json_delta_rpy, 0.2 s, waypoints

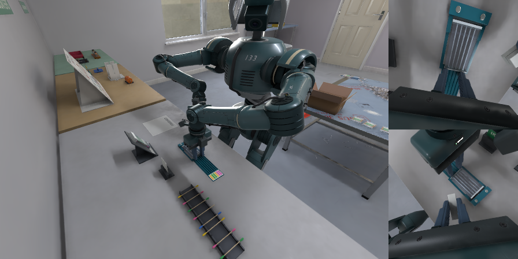R 332 -1 71, 27 45 -85, 86 -52 0, 18. L 408 85 22, -1 1 -100, -100 -2 1, 26. Base. Camera 718 544 558, -44 -68 -58, -83 56 -4

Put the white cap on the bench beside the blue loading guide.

{"right": {"position": {"x": -11.7, "y": 15.5, "z": -21.6}, "rotation": {"roll": 0.0, "pitch": 0.0, "yaw": 1.0}, "grip": 0.15}, "left": {"position": {"x": -0.2, "y": -8.0, "z": -0.1}, "rotation": {"roll": -1.4, "pitch": 0.0, "yaw": -0.5}}, "base": {"forward": 0.0, "left": 0.2, "turn_left": 0.0}}
